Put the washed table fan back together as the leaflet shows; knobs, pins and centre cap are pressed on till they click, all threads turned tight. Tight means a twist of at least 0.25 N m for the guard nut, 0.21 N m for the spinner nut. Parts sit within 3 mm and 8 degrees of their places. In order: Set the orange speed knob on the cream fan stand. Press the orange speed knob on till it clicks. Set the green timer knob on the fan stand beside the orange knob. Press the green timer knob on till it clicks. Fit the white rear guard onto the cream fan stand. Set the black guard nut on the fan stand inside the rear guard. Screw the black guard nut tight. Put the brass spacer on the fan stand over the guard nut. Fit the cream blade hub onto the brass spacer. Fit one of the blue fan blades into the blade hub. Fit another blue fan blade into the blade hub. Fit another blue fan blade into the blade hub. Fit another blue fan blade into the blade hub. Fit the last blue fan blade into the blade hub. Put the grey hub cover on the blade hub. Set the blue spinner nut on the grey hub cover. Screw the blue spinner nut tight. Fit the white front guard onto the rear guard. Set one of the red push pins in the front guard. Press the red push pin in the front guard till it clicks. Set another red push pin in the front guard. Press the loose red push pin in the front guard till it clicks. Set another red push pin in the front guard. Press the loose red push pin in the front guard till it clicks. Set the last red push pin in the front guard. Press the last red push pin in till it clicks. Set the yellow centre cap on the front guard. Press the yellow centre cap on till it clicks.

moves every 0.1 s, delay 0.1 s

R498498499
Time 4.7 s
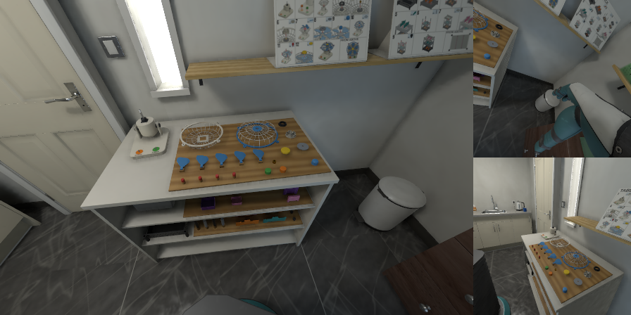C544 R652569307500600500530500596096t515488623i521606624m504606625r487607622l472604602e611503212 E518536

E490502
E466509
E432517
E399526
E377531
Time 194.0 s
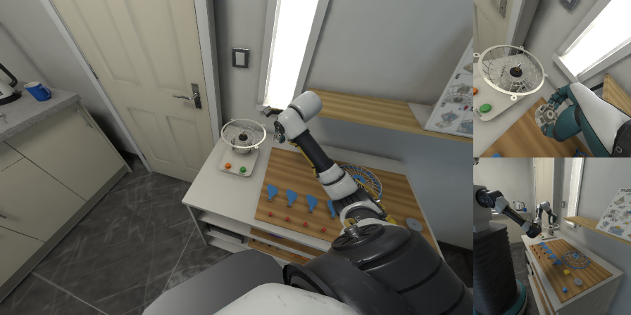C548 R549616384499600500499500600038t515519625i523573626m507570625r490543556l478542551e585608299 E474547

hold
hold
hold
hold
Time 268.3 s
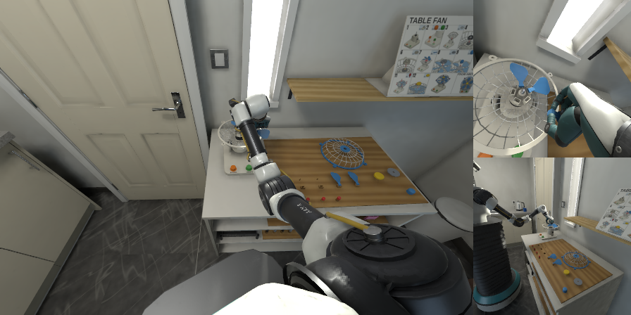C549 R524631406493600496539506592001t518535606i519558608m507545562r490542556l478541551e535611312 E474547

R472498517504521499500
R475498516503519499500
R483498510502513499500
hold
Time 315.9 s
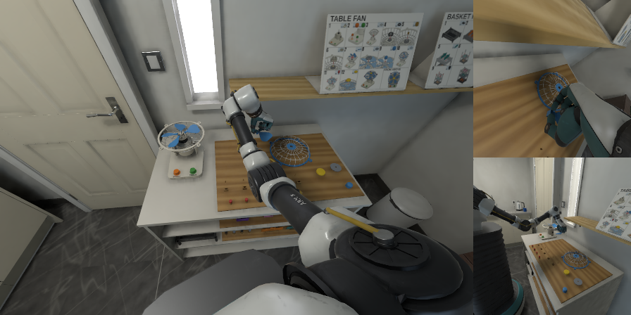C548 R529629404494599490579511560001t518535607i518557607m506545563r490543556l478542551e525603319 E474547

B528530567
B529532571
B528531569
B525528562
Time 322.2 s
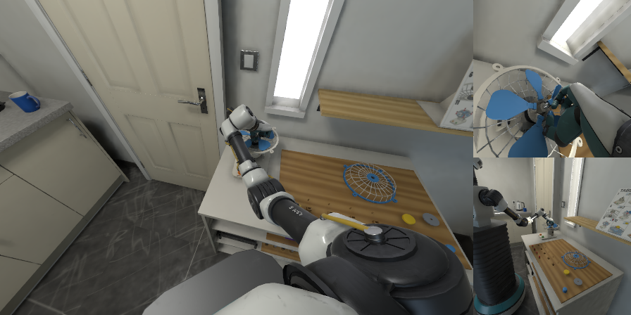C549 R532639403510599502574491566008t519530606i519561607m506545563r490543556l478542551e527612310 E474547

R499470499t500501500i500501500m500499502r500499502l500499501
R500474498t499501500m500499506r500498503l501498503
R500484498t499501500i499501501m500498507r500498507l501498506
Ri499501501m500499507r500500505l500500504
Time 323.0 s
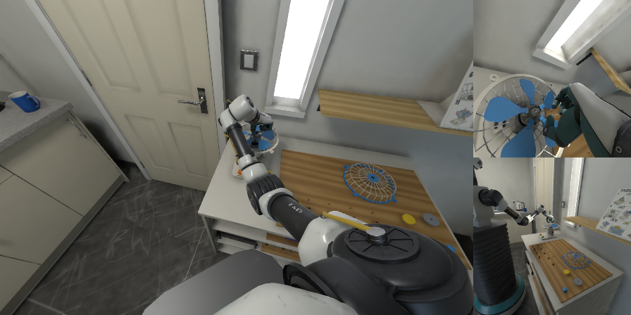C549 R532630403511599502574491566007t518531607i518563608m506543573r490541564l478540558e526610312 E474547

Rt500486514i498518515m499504523
Rt501470517i500531516m498526544r500499501
Rt499465512i506536509m500552546r500499501
Rt498472504i504523502m499551529
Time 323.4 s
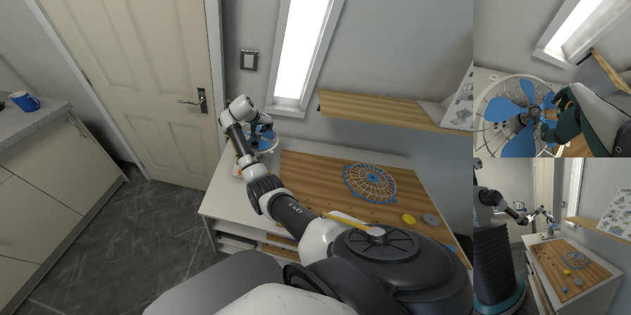C549 R532629403511599502574491566046t519510623i517588625m505555609r490541565l479539559e526610312 E474547

Rt497485499i506511498m502537507r500500501
Rt498494498m501519499
hold
hold
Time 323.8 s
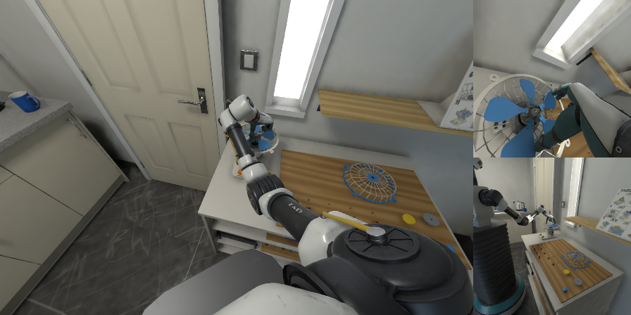C549 R532630403511599502574491566096t516489623i524605624m506605625r490540566l479539559e526610312 E474547

hold
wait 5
R513493495500503500500t500510502i500492502m500493501
R527487491500506501500t500518502i500483502m500487501
R545481486500509503500t500517501m500487500
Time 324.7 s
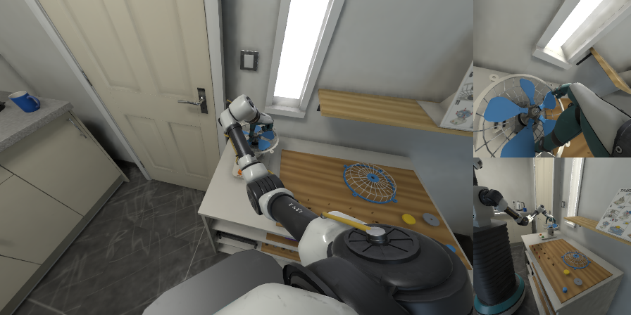C549 R534629402511599502576491565094t515493624i524601625m506602625r490540566l479539559e529610312 E474547

R554480484500510504500i500489500m500489500
R562486483500511504500i500497500m500495500
R564496484500510503500i500498500m501495500
R562511487499508502500i500499500
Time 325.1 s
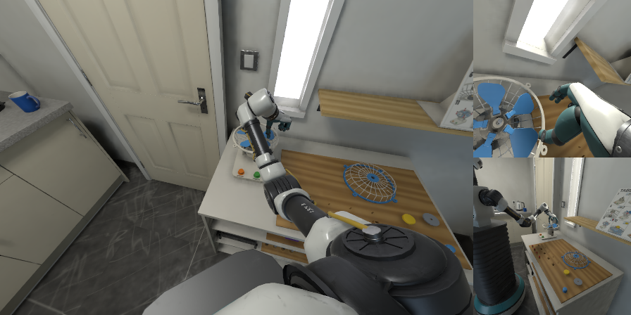C549 R554623397506600501584495554067t516507624i524588626m506589626r490540566l479539559e547612312 E474547

R559522489500506501500
R557529491500505501500m500499500
R557531491500504501500
R557532491500504501500
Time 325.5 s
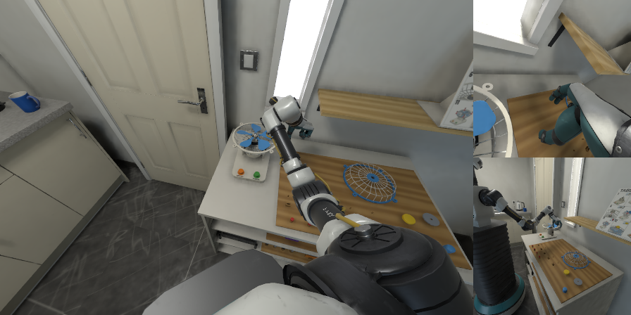C549 R576632394504600500588497548065t516507624i524587626m507587625r490540566l479539559e567613306 E474547

R557532491500504501500
R557532492501504501500
R557531492501504501500
R556532491501504501500
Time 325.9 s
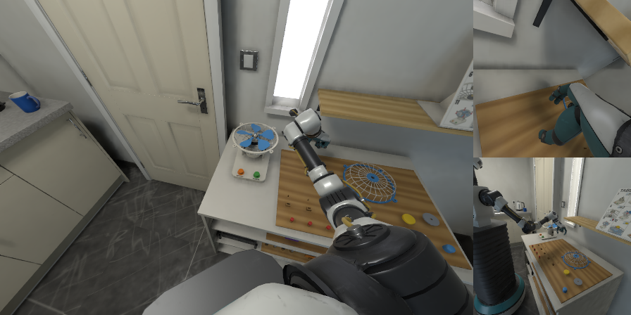C548 R598645392502600500590498543065t516507624i524587626m507587625r490540566l479539559e583609300 E474547

R556531491500505501500
R549527493500504501500
R541522494500503501500
R524513496
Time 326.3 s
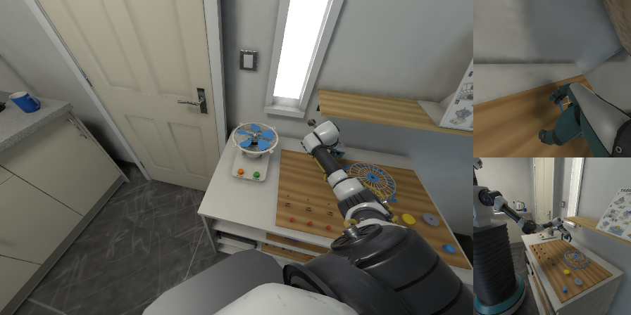C548 R617657389500600500592500538065t515507624i524587626m507587625r490540566l479539559e589606298 E474547

R510504497
hold
hold
hold
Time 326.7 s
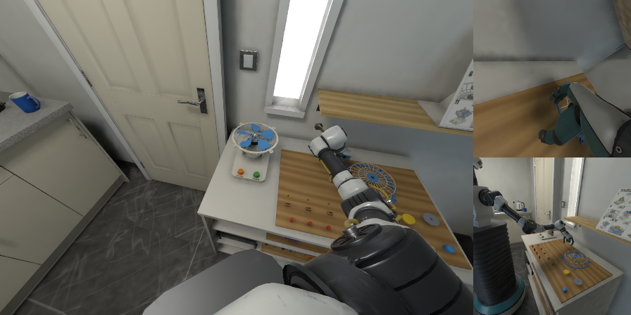C549 R622659389500600500593500537065t515507624i524587626m507587625r490540566l479539559e589606298 E474547

hold
B499499498
B495495491
B490489480
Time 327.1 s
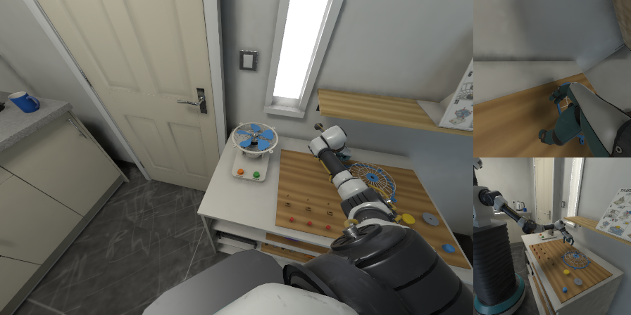C549 R622659389500600500593500537065t515507624i524587626m507587625r490540566l479539559e589606298 E474547

B484483470
B479478462
B475475455
B473472449
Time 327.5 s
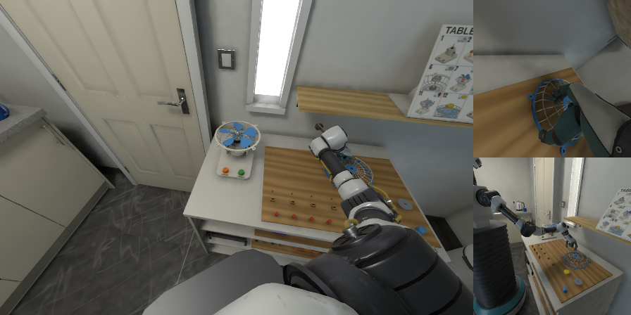C549 R623660388500600500593500537065t515507624i524587626m507587625r490540566l479539559e590606297 E474547

B471471446
B471471446
B472473449
B475475454
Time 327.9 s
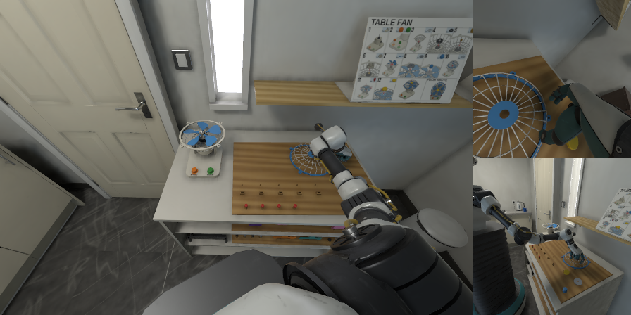C549 R622660388500600500593500537065t515507624i524587626m507587625r490540566l479539559e589606297 E474547

B479478461
B483483469
B488488478
B494494489
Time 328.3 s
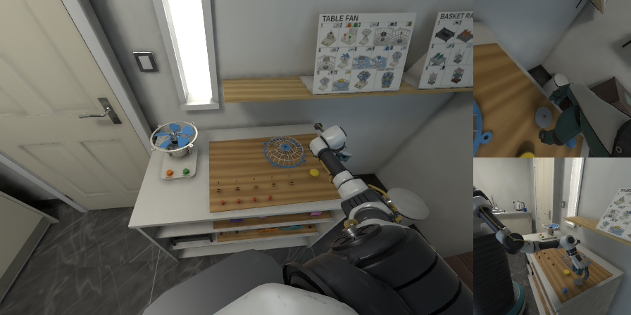C548 R621659389500600500593500537065t515507624i524587626m507587625r490540566l479539559e587606299 E474547

hold
hold
hold
hold
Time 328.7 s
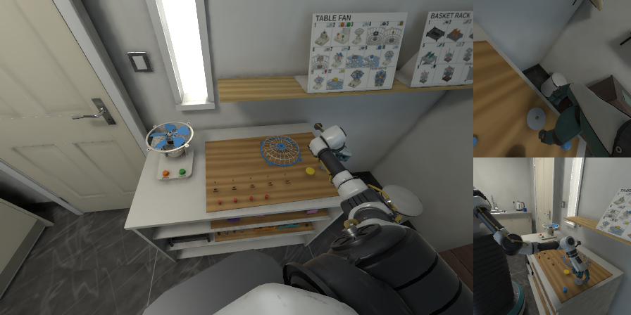C549 R622659388500600500593500537065t515507624i524587626m507587625r490540566l479539559e590606297 E474547

hold
hold
hold
hold
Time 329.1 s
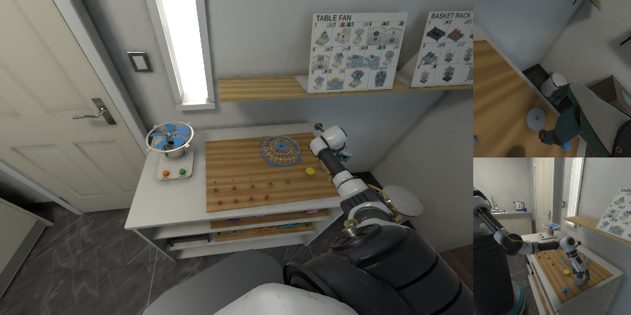C548 R622659389500600500593500537065t515507624i524587626m507587625r490540566l479539559e589606298 E474547

R497505500
R495512501
R494517502
R495515502
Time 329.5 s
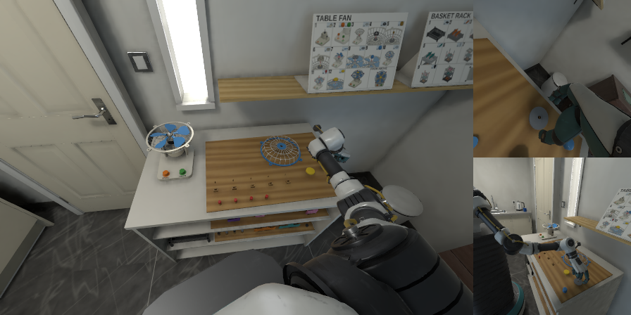C548 R621663389500600500593500537065t515507624i524587626m507587625r490540566l479539559e586607299 E474547

R497509500
R498502499
hold
hold
hold
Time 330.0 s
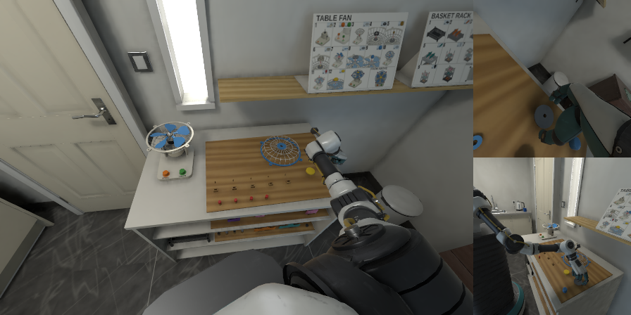C548 R620666390500600500593500537065t515507624i524587626m507587625r490540566l479539559e584608300 E474547

R500504499
R500510499
R499514499
R499512499
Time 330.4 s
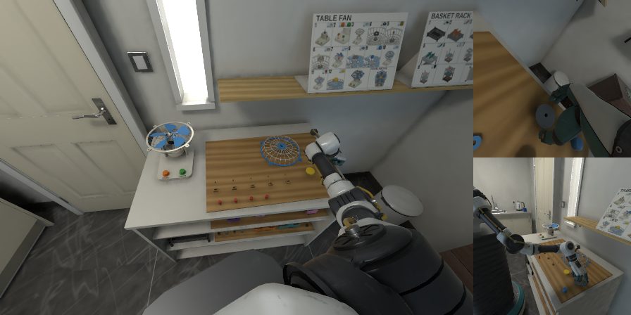C548 R620670390500600500593500537065t515507624i524587626m507587625r490540566l479539559e582609300 E474547

R499507498
hold
hold
Rt500506500i500496500m500495500
hold
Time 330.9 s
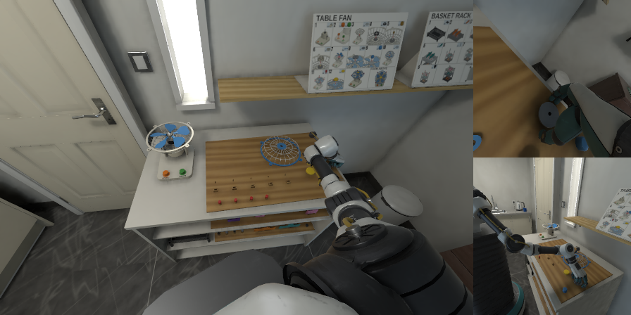C549 R620672390500600500593500537065t515507624i524587626m507587625r490540566l479539559e581610301 E474547

Rt499506500i500496500m500495500
Rt499505500i500496500m500495500
Ri500495500m500495500
Rt500504500i500495500m500495500
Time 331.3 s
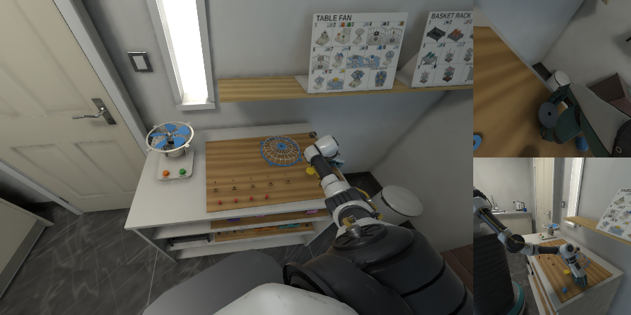C549 R620672389500600500593500537051t515514624i524581626m507580625r490540566l479539559e581610301 E474547

Rt500504500i500495500m500498500
Rt500499500i500494500m500500499
R499498499i500498500
Rt501504500m500497500r500500499
